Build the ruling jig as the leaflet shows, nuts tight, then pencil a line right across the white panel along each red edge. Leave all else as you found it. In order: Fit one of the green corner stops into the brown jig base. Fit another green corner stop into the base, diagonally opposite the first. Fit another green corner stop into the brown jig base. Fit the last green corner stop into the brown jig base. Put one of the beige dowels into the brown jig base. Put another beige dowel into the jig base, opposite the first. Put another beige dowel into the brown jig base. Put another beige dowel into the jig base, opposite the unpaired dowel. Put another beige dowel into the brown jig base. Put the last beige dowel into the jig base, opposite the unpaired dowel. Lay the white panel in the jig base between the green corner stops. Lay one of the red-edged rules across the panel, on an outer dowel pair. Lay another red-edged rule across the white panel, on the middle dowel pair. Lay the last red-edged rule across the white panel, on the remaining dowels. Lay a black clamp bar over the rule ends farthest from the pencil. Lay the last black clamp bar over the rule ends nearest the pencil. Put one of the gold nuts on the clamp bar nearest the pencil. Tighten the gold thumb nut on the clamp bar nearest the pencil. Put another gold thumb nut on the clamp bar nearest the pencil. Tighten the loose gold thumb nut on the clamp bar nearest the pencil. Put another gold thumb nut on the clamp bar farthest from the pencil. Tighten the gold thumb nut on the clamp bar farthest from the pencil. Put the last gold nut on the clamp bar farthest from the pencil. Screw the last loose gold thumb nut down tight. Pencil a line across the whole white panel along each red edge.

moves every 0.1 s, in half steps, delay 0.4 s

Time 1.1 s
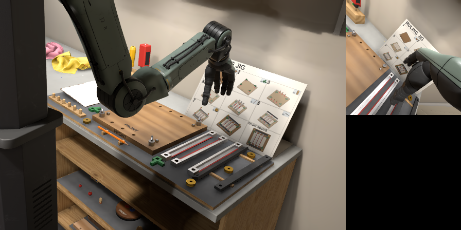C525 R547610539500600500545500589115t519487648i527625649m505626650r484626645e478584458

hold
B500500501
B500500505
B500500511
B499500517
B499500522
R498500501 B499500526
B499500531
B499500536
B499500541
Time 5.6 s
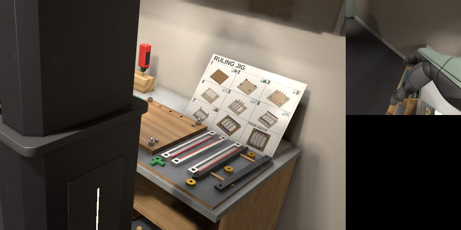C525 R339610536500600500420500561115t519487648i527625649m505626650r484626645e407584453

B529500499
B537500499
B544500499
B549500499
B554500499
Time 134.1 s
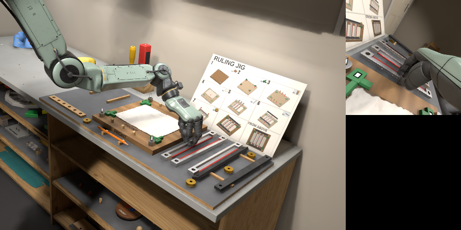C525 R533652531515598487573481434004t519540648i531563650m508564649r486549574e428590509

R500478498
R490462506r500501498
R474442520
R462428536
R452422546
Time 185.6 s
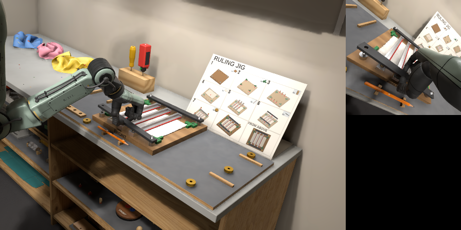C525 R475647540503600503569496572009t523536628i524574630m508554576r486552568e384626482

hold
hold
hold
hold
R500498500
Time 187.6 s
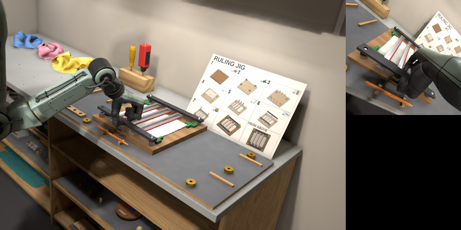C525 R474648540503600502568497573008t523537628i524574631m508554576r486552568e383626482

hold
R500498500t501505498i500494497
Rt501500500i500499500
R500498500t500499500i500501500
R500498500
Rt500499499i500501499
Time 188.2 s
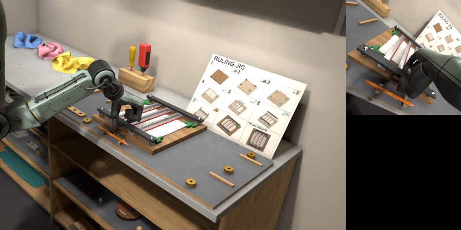C525 R474649540503600502568497573008t523537628i524574631m508554576r486552568e383626482

R500496500t500499500
R500484500t500494502i500505500m500500501r500500501
R493472502t500492501i499508500m500499506r500498505
R461466515500500502500t500495500m500500507r500499506
R427466529497500503500t500499499i499503500m500500507r500499506
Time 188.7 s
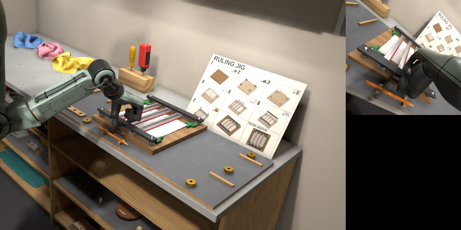C525 R474648540503600502568497573011t523535628i524576631m508554576r486552568e383626482

R413478534497498503500m500500507r500499506
R420492530497498503500m500499506r500498505
R454500518r500498504
R486500507
Rm500500501
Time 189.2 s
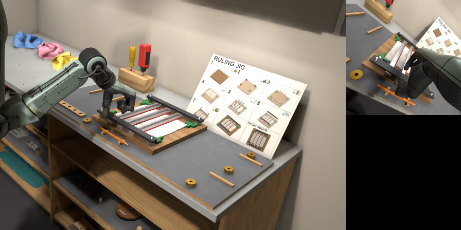C525 R464641544502600501568498573021t522528629i523584630m508553584r487551574e382626480

hold
hold
Rt500497505i500504507m500500505
Rt500487515i501517517m499503524
Rt502471519i503531518m498527549
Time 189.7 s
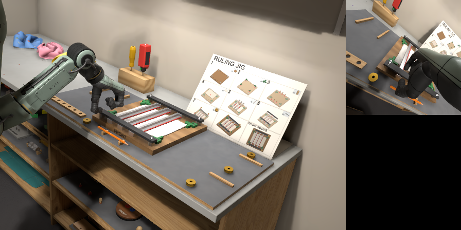C525 R455640547501600500568500574020t522529629i523584631m508552589r487548579e379625476

Rt499467513i504531510m500564552
Rt498472504i507522502m501561533
Rt496486499m502541510
Rt498494499i504504499m501519500
hold
hold
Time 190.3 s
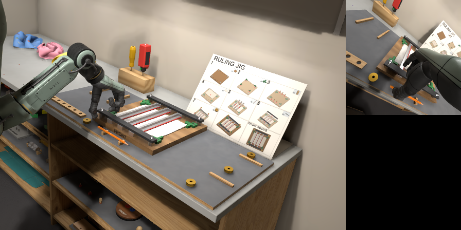C525 R455640547500600500568500574076t523502648i525615650m506579640r487548579e379625476

R493488502500488500500t500503501i500495501m500498500
R484476506500474500500t500506501i500492501m500493500
R477476509500462500500t500509501i500489501m500490500
R472484512502452500500t500510500i500490500m500489500
R470490513502446500500t500511500i500490500m500489500
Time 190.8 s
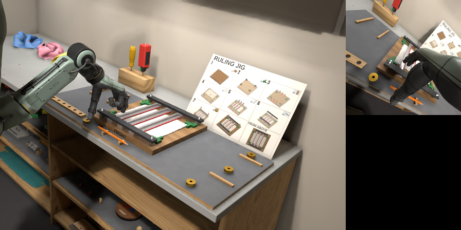C525 R455640547500600500568500574115t520487648i531625649m508625650r487548579e379625476

R468494513500444502500t499511500i500490500m500489500
R468498513500446502500t500511500i500489500m500489500
R469504515501446502500t500511500i500489500m500490500
R470516513501446502500t500511500i500489500m500490500
R470528511501446502500t500510500i500495500m500490500
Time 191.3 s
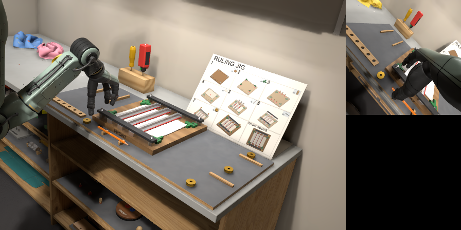C525 R449635550501600501535499593091t520500649i531610650m508611650r487548579e382626480

R472532512501454502500t500508500i500495500m500495500
R479530509500466502500t500502500i500497500m500496500
R489518503500480500500t500502500i500497500
Rt500503499i500497499m500496499
R500500500t500501500i500499500m500499500
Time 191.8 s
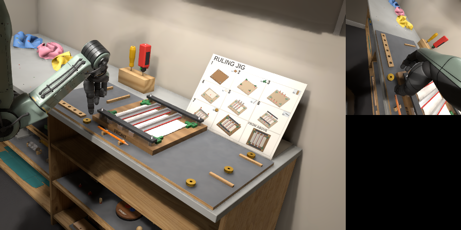C525 R440638553500600502485499599058t519517649i531594650m508595650r487548579e388626484

Rt500502500i500499500m500499500
R500504500
R496522499500500502500t500504500i500495500m500495500
R493540496t500504500
R493542496t500504500i500495500m501495500
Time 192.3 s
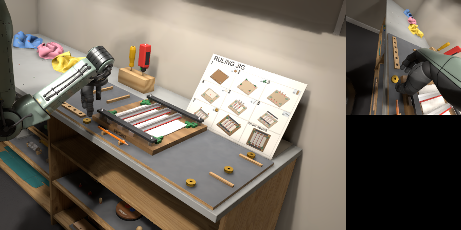C525 R437642555500600502468498595049t520522648i531590650m508590649r487548579e389626484

R494532499t500504500i500495500m501495500
R496524499t500504500i500495500m500495500
R500516500t500504500i500495500m500495500
Rt500504500i500495500m500495500
R500502500t500504500i500495500m500495500
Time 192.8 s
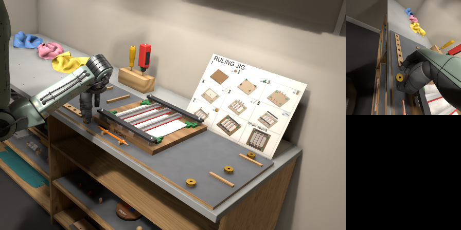C525 R436650554499600501468498595039t520526649i531584650m508584650r487548579e386626482

Rt500504500i500495500m500495500
Rt500505500i500495500m500495500
Rt499500500i500497500m500501500
Rt500505499i500498499m500498499
Rt501510497i499497498m499496498r500500497
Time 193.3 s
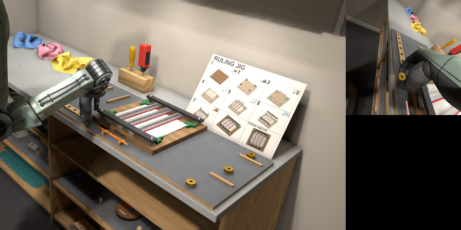C525 R436653554499600502468498595025t520532649i531576650m508576650r487548579e384626481

R500498500r500500496
R500486500t501510498i499495499m500495498
R502470500r500500497
R507450504500502500500t500508498r500500497
R516436510500504500500r500500497
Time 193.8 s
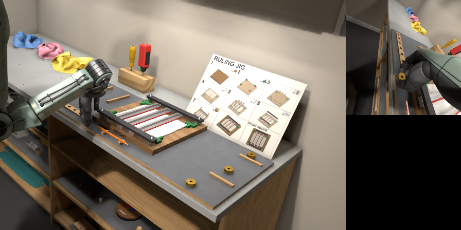C525 R436653554499600502468498595022t520533649i531574650m508575650r487548579e384626481

R536436521500508500500r500501497
R552446531500510502500t501511497m499495498r500501497
R550476531500510502500t501509498r500501497
R541504525500508500500r500501497
R521510514t501509498
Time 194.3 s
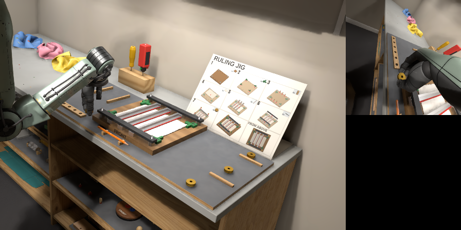C525 R438641556500600502470498596022t520534648i531574650m508575650r487548573e389626484

Rt501511497i499494498m500494498r500501498
Rt501510498i499495498m500495498r500502499
Rt501509499m500496499
Rt501509498
R500506502498500500500
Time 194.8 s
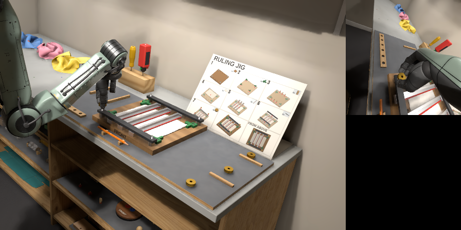C525 R449637562499600502477498597021t520534648i531574650m508575649r487550568e401626492

R497510503496500499500
R500508502
R502504499
R502502500
R500502502
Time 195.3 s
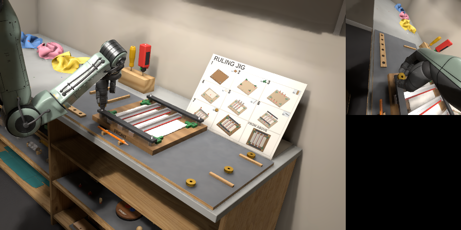C525 R448638562499600501477499597021t520534649i530574650m508575650r487552567e400626492

R498502501
hold
R498500500
R499500498
R501500496
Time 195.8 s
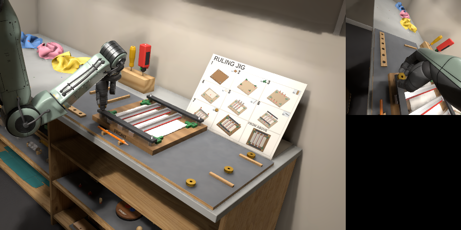C525 R449639562499600500477500597021t520534649i530574650m508575650r487552567e400626492

R502500499
R502504500
R500506500
hold
hold
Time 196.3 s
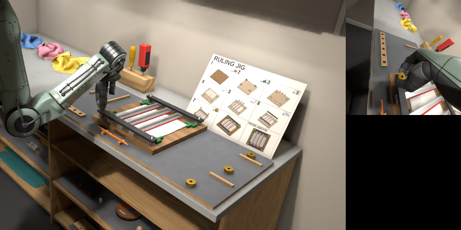C525 R448639562500600500477500597021t520534648i530574650m508575650r487552567e400626491

R500502500498516500500
R500502500498534500500
R500502500500554498500
R500502500500570498500t501511498m500494498
R500500500500576500500t501512497i499494499
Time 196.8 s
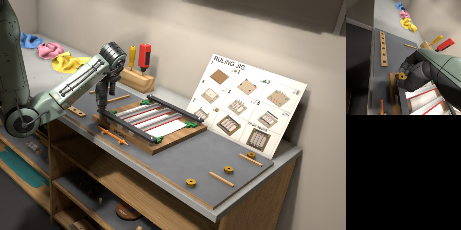C525 R448640562500600500477500597021t520534649i530574650m508575650r487552567e400626491

R500500500500574500500t501513497m500493498
R500502500500570498500
R500502498500568498500m500493497
R500502498500566498500
R500502500500568498500
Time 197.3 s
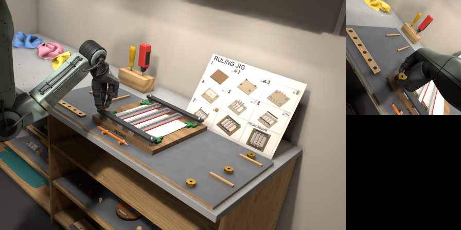C525 R448640562499600499536501593021t519534649i530574650m508575650r487552567e389626484

R500502500500568500500
R500502500500570500500
R500502500498574500500
R500502500498574501500
R500500500500552502500
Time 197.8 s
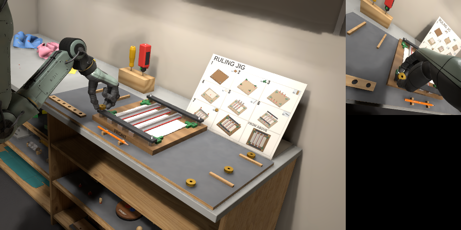C525 R449640562500600501585500552021t519534649i531574650m508575650r487552567e386626478

hold
R500500500498502500500
R500500500498500500500
hold
hold
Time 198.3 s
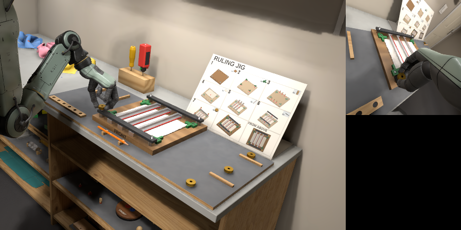C525 R449640562500600501600500498021t519534649i531574650m508575650r487552567e392626488

hold
R500502498
Rt503513497i499493498
R500502498
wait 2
R498504500500494502500t501508498i499496499m500496499
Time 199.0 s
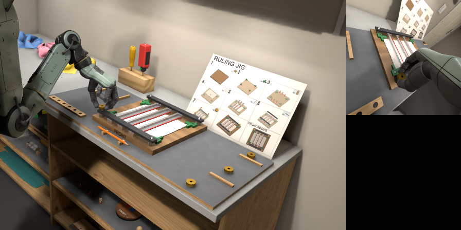C525 R449640562500600500600500497021t519534649i531574650m508575650r487552567e392626489

R496504499500486502500t500501500i500499500m500499500
R497502497500470502500t500499500i500501500m500501500
R498500500500454502500
R498500500500442502500t499499500m500501500
R498498500500432500500t499499500i500500499m500501500
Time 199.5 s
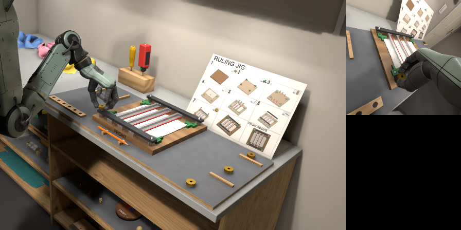C525 R449640562500600500600500498021t520534649i531574650m508574649r487552567e392626488

R498498500502428500500t499496500i500502500m500504500
R498498500502430500500i499502500m500505500
R498498500502432500500t500498500i499501500
R500498500502432500500i499500499m500501500
R502500500502430499500t500501500m500499500
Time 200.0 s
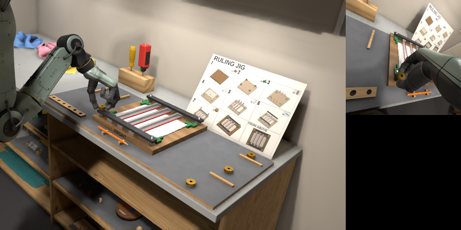C525 R449640562499600499591502542025t520533649i531578651m508576650r487552567e389626481

R502500500502430500500
R502502499500428500500
R502502500500422500500
R502504500500416502500
R502502500500434502500
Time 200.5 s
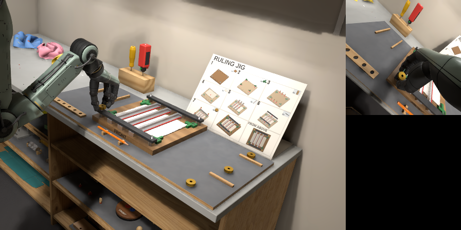C525 R448640562500600499545501589032t520530649i530580650m508581650r487552567e387626481

R502500500500470502500
Rr500500501
Ri501501501m500501500r500499503
Rt499501500i501501500m500499500r500497509
R500500500500502500500t499505500i500497500m500496500r500497511
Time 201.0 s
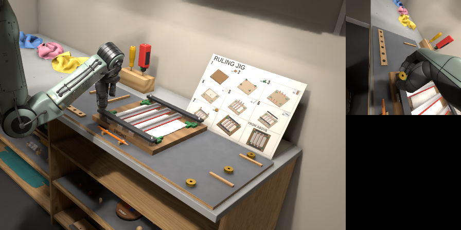C525 R449641562501600499477501597031t520530649i530580650m508580650r487552567e399626491

R500500500500504500500t500506500i500494500m500495500
R498500500500510500500t500506500i500495500m500499500
R498500500500516500500t500502499i500500499m500499499
R500500498500526500500t501506498i499499499m500497498r500500498
R500500500500540500500t502509497i499497499m500494498r500500496
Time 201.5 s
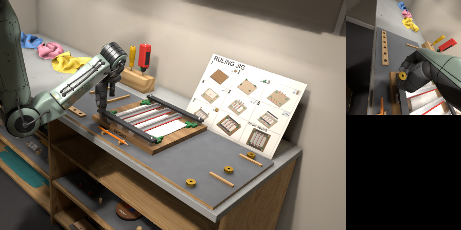C525 R449641561500600499475501597029t519532649i531580650m508579650r487549576e400626492

R498500500500554500500i499496499
R498500500500568500500t501509498i499495499m500494498r500500497
R498500500500574500500t501511498i499494499m499493498r500500497
R498500500500572498500r500500497
R498500500500568498500r500501497
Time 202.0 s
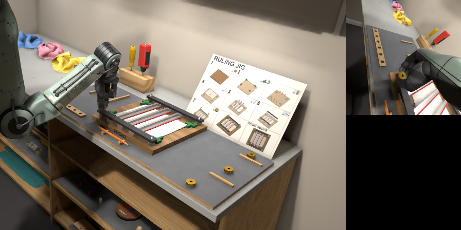C525 R449641562500600499496501600023t519536648i531578650m508578650r487549577e395626488

R500500500500566498500r500501497
R500500500498568500500
R500500500498568500500t501510497r500501497
R500500500500568500500
R500500500500570500500
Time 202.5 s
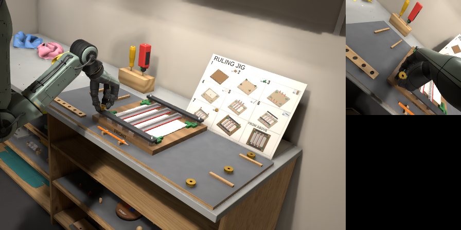C525 R448641562498600499558501582021t519537649i530577650m508577650r487549572e386626479

R500500500498576500500r500501498
R500500500498570500500
R500500500498540500500
hold
hold
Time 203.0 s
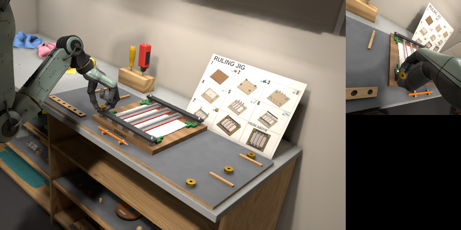C525 R448641562498600500596502529021t520537648i530577650m508577650r487551569e389626481

R500498498500494500500t500510497i500495498m500495498
R500498498500486500500t500504499i500498499m500498499
R500498498500470500500t499500500i500501500m500501500
R500496498500454500500t499499500
R500494498502440500500t499499500m500501500
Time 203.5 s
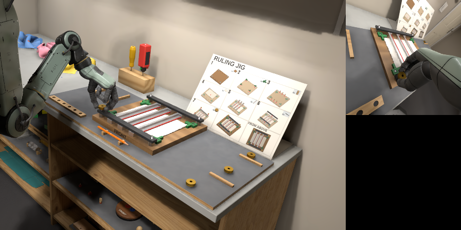C525 R448641562499600500600501497021t520536648i530577650m508577650r487551567e392626489

R500496500502430500500i500501500m500501500
R500496500500428500500t500498500i500502500m500502500
R498498500502430500500t500497500i499502500m500503500
R500498500502432500500
R500498500502432500500t500499500i500501500r500499503
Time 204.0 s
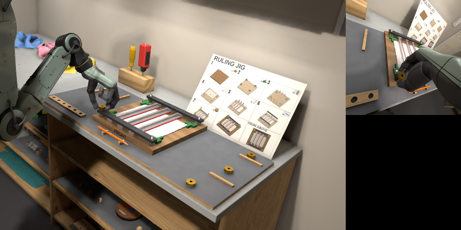C525 R448640562499600499595502530025t520534649i531579650m508578650r487551567e390626482

R502498500502430500500
R502500500502428500500r500499506
R502502500502428500500r500499506
R502502500502422500500r500499507
R502504499500414500500t500499500r500499506
